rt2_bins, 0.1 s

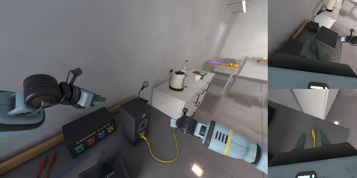R 639 -297 840, 66 -14 -74, -21 -98 0, 46. L 548 158 1120, 69 -42 -59, -52 -85 0, 24. Base. Camera 195 0 1362, 88 0 -48, 0 -100 0

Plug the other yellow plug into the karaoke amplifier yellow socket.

0 130 128 121 127 123 128 188 128 128 128 128 128 128 199 128 128 128
